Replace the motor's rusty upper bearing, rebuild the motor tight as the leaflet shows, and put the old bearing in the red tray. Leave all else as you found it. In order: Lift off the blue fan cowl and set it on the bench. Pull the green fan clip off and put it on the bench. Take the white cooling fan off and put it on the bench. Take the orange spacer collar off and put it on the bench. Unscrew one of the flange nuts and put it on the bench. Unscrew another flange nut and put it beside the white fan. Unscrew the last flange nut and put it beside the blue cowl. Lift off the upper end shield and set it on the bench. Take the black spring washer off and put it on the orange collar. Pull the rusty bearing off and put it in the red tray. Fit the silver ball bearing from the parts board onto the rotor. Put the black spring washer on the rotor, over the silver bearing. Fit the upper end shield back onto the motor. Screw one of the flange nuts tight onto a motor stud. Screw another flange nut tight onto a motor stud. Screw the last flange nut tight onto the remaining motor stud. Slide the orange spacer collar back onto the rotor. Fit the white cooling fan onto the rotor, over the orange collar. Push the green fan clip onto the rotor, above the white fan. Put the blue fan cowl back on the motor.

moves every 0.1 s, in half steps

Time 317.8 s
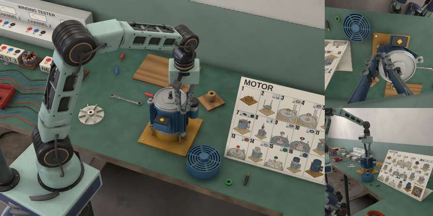C546 R511786528500600500400500503016e440685486

R500500500500464500500
R500500500500430500500
R500500500500406500500
R500500500500390500500
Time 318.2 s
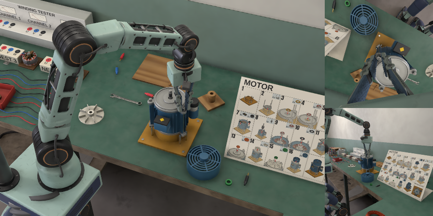C546 R511786528500600500409501458016e440685485

R500500500500384500500
R500500500500382500500
R500500500500384500500e512502486
R500500500499384502500
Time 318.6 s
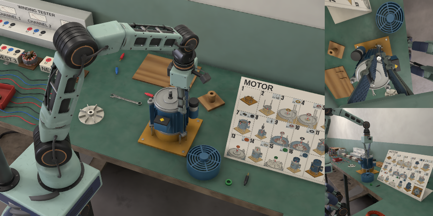C546 R511786528500600501475501403016e442685483

R501500498500382500500
R500502500500384500500
R500500500500384500500
R502500501500384500500
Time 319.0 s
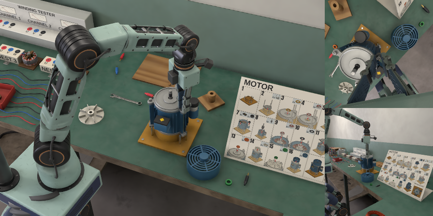C546 R511786528500600500559500419016e443685481

R500500500500382500500
R498500499500384500500
R500500500500382500500e512504482
R500500500500382500500
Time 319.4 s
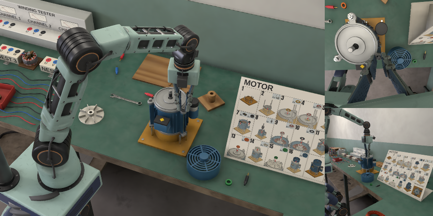C546 R511786528500600501600500496016e445686478

R501500498500384500500
R500500500500388500500
R500500500500396500500
R500500500500416500484
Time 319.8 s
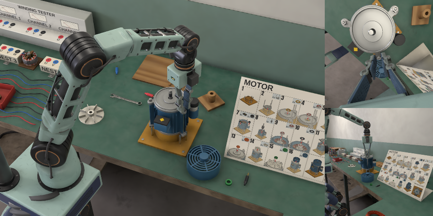C546 R511786528500600501569500572016e447687475

R500500500500452500500
R500500500500484500500
hold
hold
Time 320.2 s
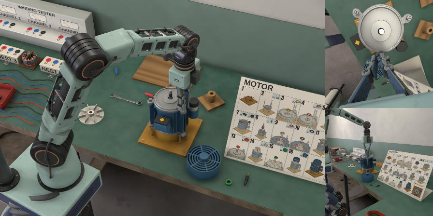C546 R511786528500600500552500585009e447687475

hold
R500500500500506500500
R500500500500534500500
R500500500500568500500
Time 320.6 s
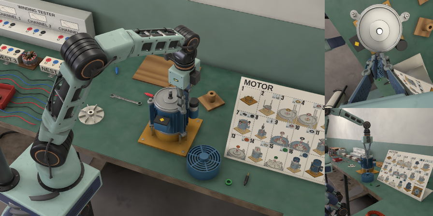C546 R511786528500600501562500579009e447687475

R500500500500594500500
R500500500500608500500
R500500500500616500500e495498509
R500500500500616500500
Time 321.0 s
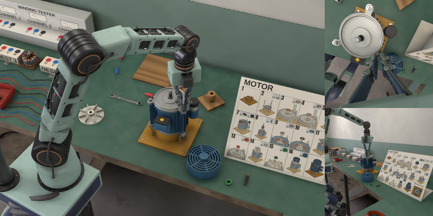C546 R511786528500600501599500512009e445686478

R500500500500618500500
R500500500500616500500
R500500500500618500500
R502500501500618500500
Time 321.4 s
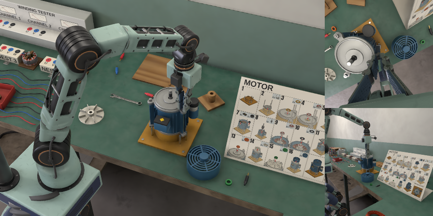C546 R511786528500600501572500430009e443685481

R502500501500618500500
R502500501500618500500
R502500501500616500500
R502500501500616500500
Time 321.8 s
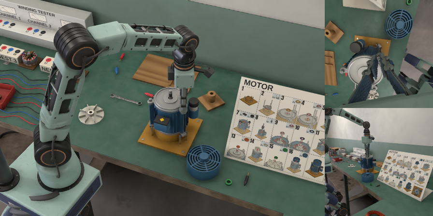C546 R511786528500600501490501400009e442685483

R503500499500616500500e500500504
R501500498500616500500
R501500498500618500500
R501500498500614500500
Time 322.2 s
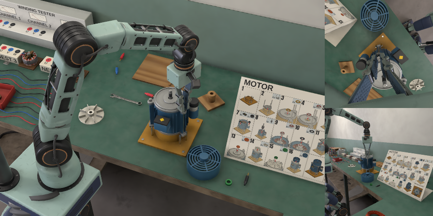C546 R511786528500600501417500444009e441685485

R501500498500604500500
R501500498500584500510
R501500498500548500507
hold
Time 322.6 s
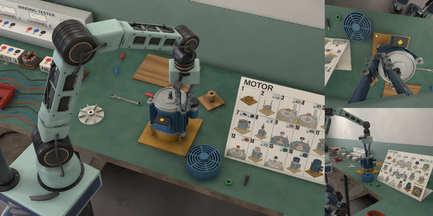C546 R511786528500600501400500502019e440685486

R499500502500502500500
hold
hold
hold
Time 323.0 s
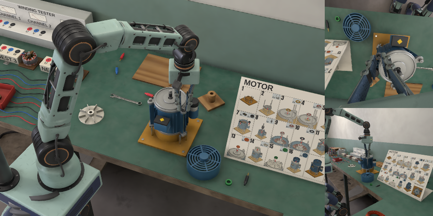C546 R511786528500600501400500503016e440685486

R500500500500464500500
R500500500500428500500
R501502498500404500500
R500502500500390500500e509502487
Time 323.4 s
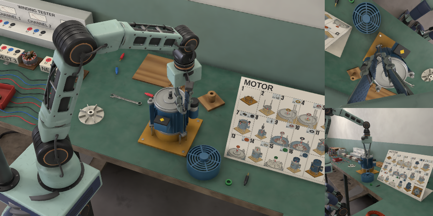C546 R511786528500600501414501448016e440685486

R500500500500384500500
R500498500500384500500
R500500500500382500500
R500500500500382500500
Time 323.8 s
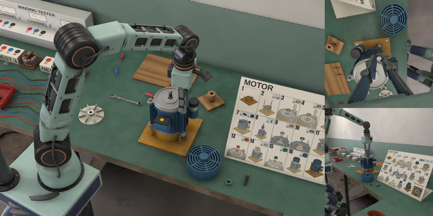C546 R511786528500600501486501401016e442685483

R500500500500382500500
R500500500500384500500
R500502500499384502500
R500500500499384502500e513504484
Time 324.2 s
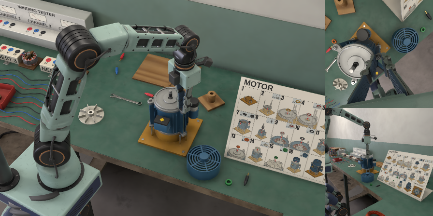C546 R511786528500600500569500427016e443685482

R500500500500384500500
R499500497500384500500
R500500500500384500500
R500500500500382500500
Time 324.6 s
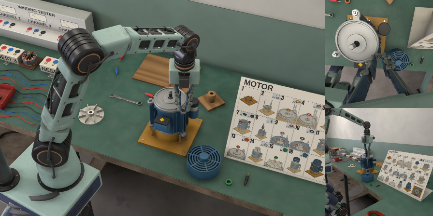C546 R511786528500600500600500507016e445686479

R500500500500384500500
R500500500500384500500e512504482
R500500500500398500500
R500500500502416501484
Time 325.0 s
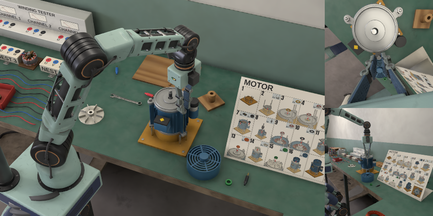C546 R511786528500600500564500577016e447687475

R499500502500452500500
R500500500500484500500
hold
hold
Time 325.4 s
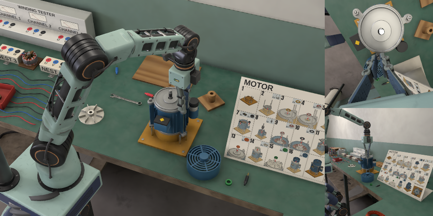C546 R511786528500600500552500585009e448687474

hold
R500500500500506500500
R500500500500534500500
R500500500500568500500
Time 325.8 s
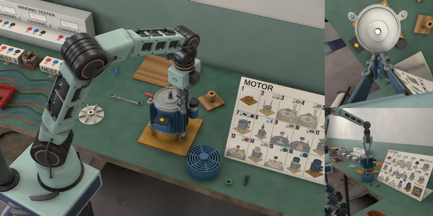C546 R511786528500600500567500574009e447687475

R500500500500594500500
R500500500500610500500
R500500500500616500500
R500500500500616500500
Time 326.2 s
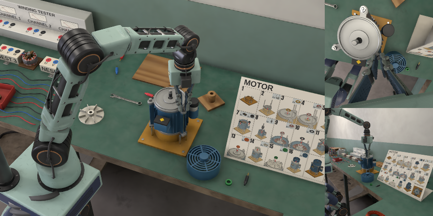C546 R511786528500600501600500501009e445686478

R500500500500618500500
R500500500500618500500
R500500500500616500500e499500506
R500500500500616500500
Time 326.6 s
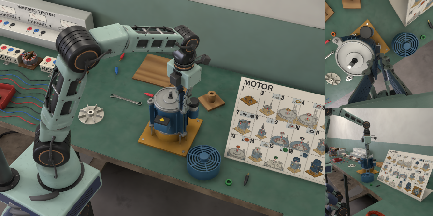C546 R511786528500600501564500423009e443685481

R500500500500618500500
R500500500500618500500
R500500500500618500500
R500500500500618500500
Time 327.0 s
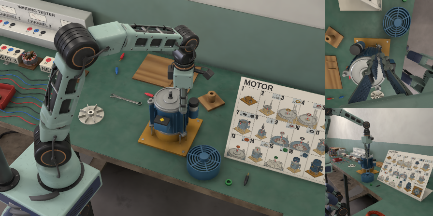C546 R511786528500600501481501402009e442685483

R500500500500618500500
R500500500500618500500
R500500500500616500500
R500500500500616500500
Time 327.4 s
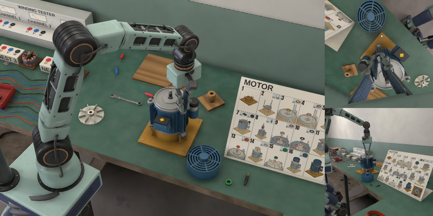C546 R511786528500600500411500454009e440685485

R500500500500602500500
R500500500500584500510e500500500
R500500500500548500507
R501500498500516500500
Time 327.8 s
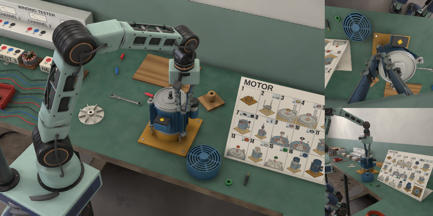C546 R511786528500600500400500503016e440685486

hold
R500500500500494500500
R500500500500464500500
R500500500500432500500
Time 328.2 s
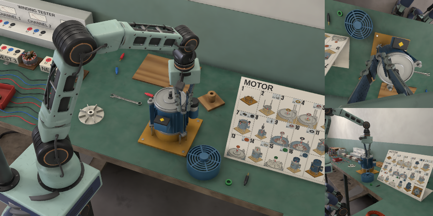C546 R511786528500600501401500484016e440685486

R500500500500406500500
R500500500500390500500
R500500500500382500500
R500500500500384500500
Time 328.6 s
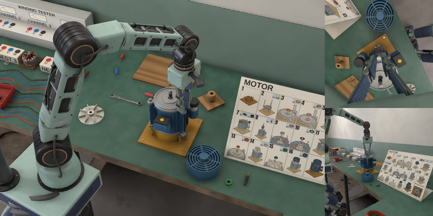C546 R511786528500600501445501416016e441685485

R500500500500384500500
R500500500500384500500e509502487
R500500500500384500500
R500500500500384500500
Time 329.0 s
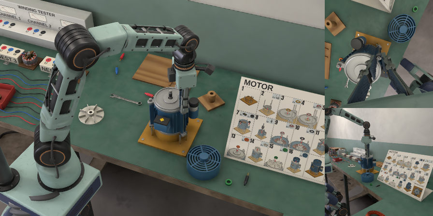C546 R511786528500600501530501405016e442685482

R500500500500382500500
R500500500499384502500
R500500500500384500500
R500500500500384500500e508502484
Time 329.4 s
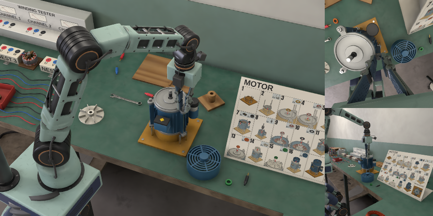C546 R511786528500600501593500463016e444686480

R500500500500382500500
R501500498500382500500
R500500500500384500500
R500500500500388500500
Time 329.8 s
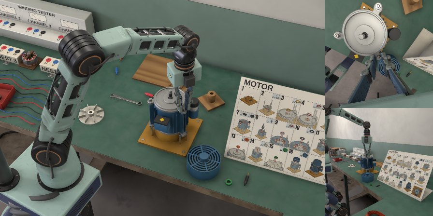C546 R511786528500600500587500549016e446686477

R500502500500398500500
R500500500500414500484e511504483
R500500500500450500500
hold
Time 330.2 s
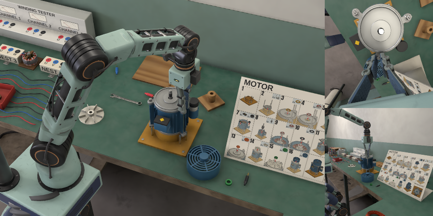C546 R511786528500600500552500585010e448687474

hold
hold
R500500500500500500500
hold
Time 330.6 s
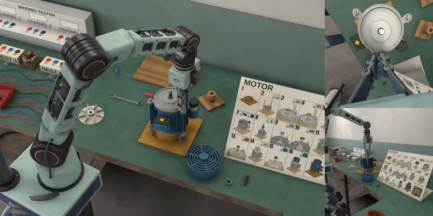C546 R511786528500600500552500585009e448687474

hold
R500500500500536500500
R500500500500572500500
R500500500500596500500
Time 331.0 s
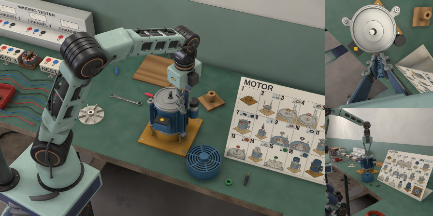C546 R511786528500600500579500561009e447687476

R500500500500608500500
R500500500500616500500
R500500500500618500500
R500500500500616500500
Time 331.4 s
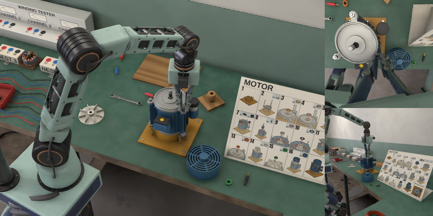C546 R511786528500600501598500479009e444686479

R500500500500616500500
R502500501500618500500
R502500501500616500500e499500506
R502500501500616500500
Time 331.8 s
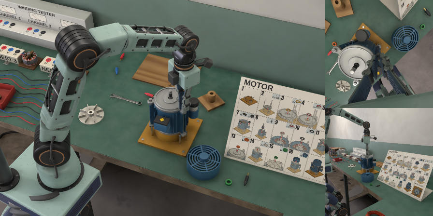C546 R511786528500600501545500411009e443685481

R502500501500618500500
R502500501500618500500
R502500501500618500500
R503500499500618500500
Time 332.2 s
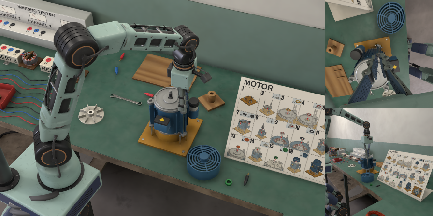C546 R511786528500600501458501409009e441685484

R501500498500616500500
R501500498500616500500
R501498498500614500500
R501498498500602500500e499500502
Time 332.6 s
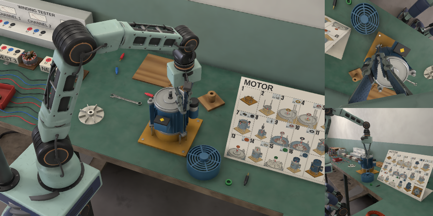C546 R511786528500600501404500472009e440685486

R501498498500584500510
R501498498500550500507
hold
hold
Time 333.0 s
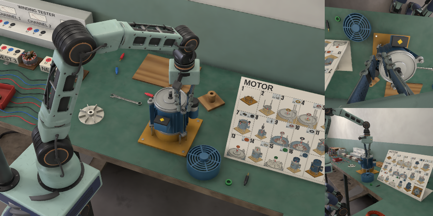C546 R511786528500600501400500503019e440685486

R499502502500494500500
R499500502500466500500
R500500500500434500500
R500500500500410500500
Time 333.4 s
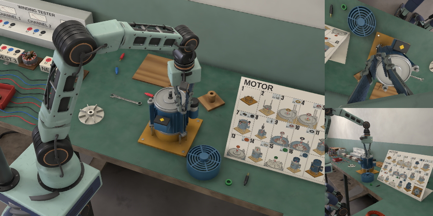C546 R511786528500600501405501469016e440685486

R500502500500396500500
R500500500500390500500
R500500500500388500500
R500500500500388500500
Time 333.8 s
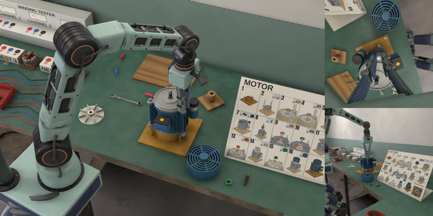C546 R511786528500600501459501409016e441685484

R500500500500390500500e509502487
R500500500500388500500
R501500498500390500500
R500500500500386500500
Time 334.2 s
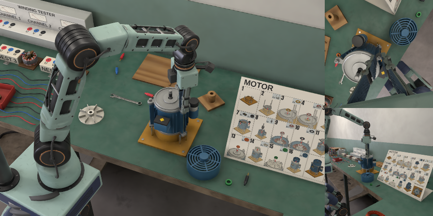C546 R511786528500600501541501409016e443685482

R500500500500388500500
R500500500500388500500
R500500500500390500500
R500500500500402500500e509502487
